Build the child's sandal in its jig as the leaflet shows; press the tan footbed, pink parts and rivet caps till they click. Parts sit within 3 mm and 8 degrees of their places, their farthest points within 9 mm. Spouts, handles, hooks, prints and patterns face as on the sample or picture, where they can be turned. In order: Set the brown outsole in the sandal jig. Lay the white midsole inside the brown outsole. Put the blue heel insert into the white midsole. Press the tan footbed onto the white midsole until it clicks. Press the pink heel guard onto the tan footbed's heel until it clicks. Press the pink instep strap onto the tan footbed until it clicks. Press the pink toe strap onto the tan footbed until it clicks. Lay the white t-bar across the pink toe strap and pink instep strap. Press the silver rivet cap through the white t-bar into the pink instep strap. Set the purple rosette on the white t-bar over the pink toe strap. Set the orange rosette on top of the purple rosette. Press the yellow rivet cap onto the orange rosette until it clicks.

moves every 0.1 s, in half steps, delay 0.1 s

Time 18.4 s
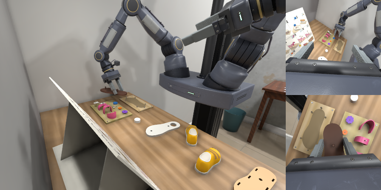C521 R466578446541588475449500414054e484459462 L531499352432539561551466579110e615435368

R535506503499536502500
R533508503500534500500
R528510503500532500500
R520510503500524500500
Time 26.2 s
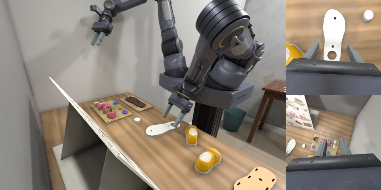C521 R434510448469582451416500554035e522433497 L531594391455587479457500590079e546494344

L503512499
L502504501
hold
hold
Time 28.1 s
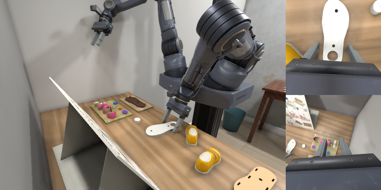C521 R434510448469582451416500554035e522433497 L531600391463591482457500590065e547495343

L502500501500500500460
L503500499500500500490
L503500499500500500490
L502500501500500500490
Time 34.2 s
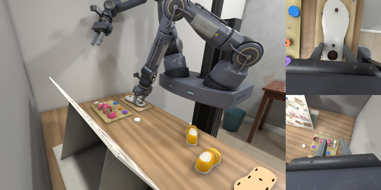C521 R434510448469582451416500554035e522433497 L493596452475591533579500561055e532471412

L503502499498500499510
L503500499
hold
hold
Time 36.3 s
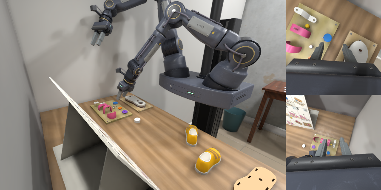C521 R434510448469582451416500554035e522433497 L461589452457588522546500589053e536478437

L460504499501484504500
L479502499501490504500
L494498500
hold
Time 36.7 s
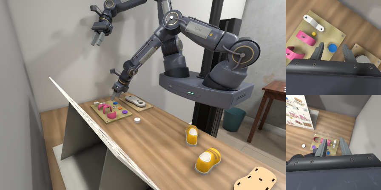C521 R434510448469582451416500554035e522433497 L455590452454586519539500592053e536482441

hold
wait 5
L503506499
L503514499
L503522499
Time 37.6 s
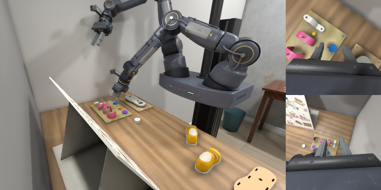C521 R434510448469582451416500554035e522433497 L455592452454586519539500592053e536483440

L503526499
L502522501
L502512501
hold
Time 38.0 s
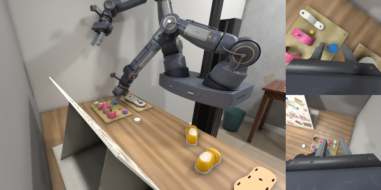C521 R434510448469582451416500554035e522433497 L455596452454586519539500592053e534487439

hold
L503498499501500498460
L503498499501500498460
L503498499500500500460
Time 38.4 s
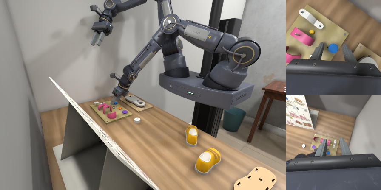C521 R434510448469582451416500554035e522433497 L455597452454587519539500592053e534487439

hold
hold
L503498499500498500460
L503498499500498500472
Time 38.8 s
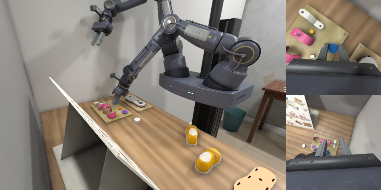C521 R434510448469582451416500554035e522433497 L455597451454587519538500592028e534487440

hold
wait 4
L504488499
L511476499
L528460497
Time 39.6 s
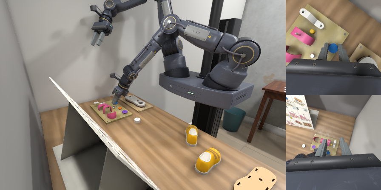C521 R434510448469582451416500554035e522433497 L455595451454587519538500592027e535485440

L550450496
L573452491
L593466487
L604486485
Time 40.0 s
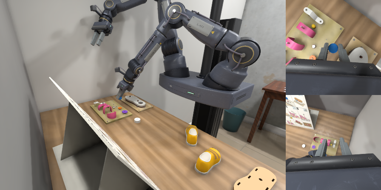C521 R434510448469582451416500554035e522433497 L467586450454587519538500592027e539468430

L606498485e476474348
L599510487e478504378
L591524493e478526416
L565528495e477534444
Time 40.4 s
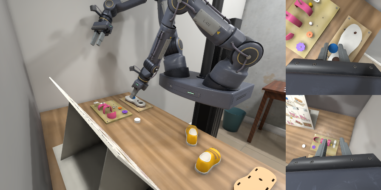C521 R434510448469582451416500554035e522433497 L488586447454587519538500592027e533467402

L539524496
L520516498
hold
hold
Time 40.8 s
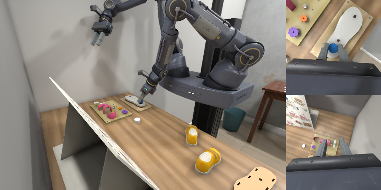C521 R434510448469582451416500554035e522432497 L496591447454587519538500592027e531471398

hold
L503500499
L503502499
L503506499
L502510501
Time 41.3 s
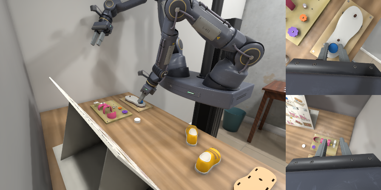C521 R434510448469582451416500554035e522432497 L496591447454587519538500592027e531472398

L502510501
L503506499
L503504499
hold
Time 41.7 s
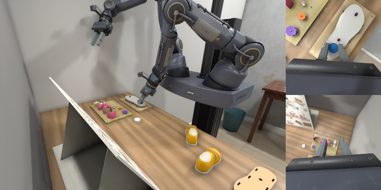C521 R434510448469582451416500554035e522432497 L496593447454587519538500592027e530474398

hold
L502500501500500500512
hold
hold
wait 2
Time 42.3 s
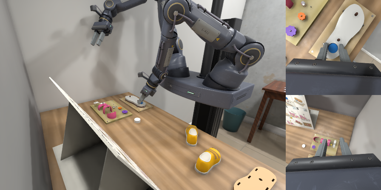C521 R434510448469582451416500554035e522432497 L496593447454587519538500592039e530474398

hold
L501496496
L502488494
L509474486500498500500
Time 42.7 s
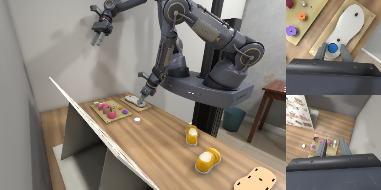C521 R434510448469582451416500554035e522432497 L495593446454587519538500592039e530473398

L517460468500494500500
L528456444500488500500
L537460422500484500500
L542468407500482500500
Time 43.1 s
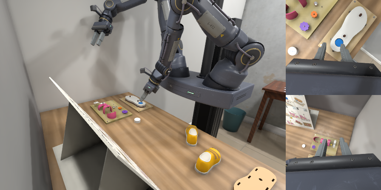C521 R434510448469582451416500554035e522432497 L501584435453587515531500595039e536465389

L547476400500482500500
L549482400500482500500e542480426
L549486400500482500500e548484428
L549490398498480499540
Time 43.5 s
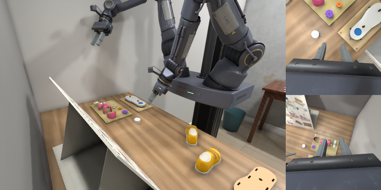C521 R434510448469582451416500554035e522432497 L511580414451587509518500598039e546460371

L551492399498480499500
L554492398500482500500
L556496398500482500500
L556498398500482500500
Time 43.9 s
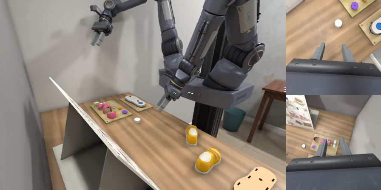C521 R434510448469582451416500554035e522433497 L522578392451587502504500600062e560459354

L555498400499482502500
L556498403497482501500e584492452
L559500402498480499500e588490464
L557502405500480500500e591494468
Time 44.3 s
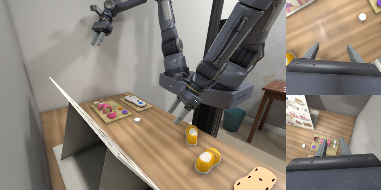C521 R434510448469582451416500554035e522432497 L533578371450587495490500599079e579457343

L561504402500480500500
L563506403500482500500
L566506406500482500500
L569508407500482500500
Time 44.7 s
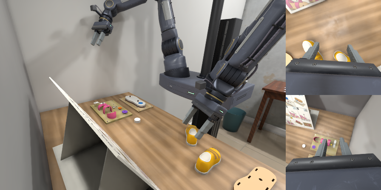C521 R434510448469582451416500554035e522432497 L547580350451587489476500597079e600457338

L570510412498482499500
L571514416498480499500
L576516418500480500500
L583522425500482500500
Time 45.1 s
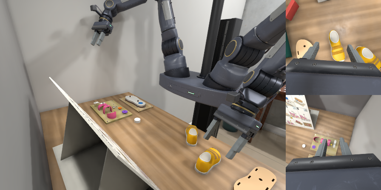C521 R434510448469582451416500554035e522432497 L562583331454587482463500593079e619460337

L587526437500482500500
L589532454500482500500e575532504
L591536474500482500500
L577532492498484499500
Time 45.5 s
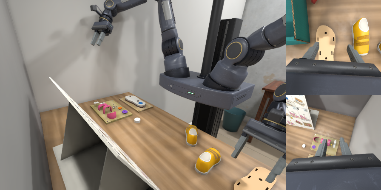C521 R434510448469582452416500554035e522433497 L581590321457587476451500587079e637466338

L554524503498488499500
L530514506500494500500
L511506506
L503500503
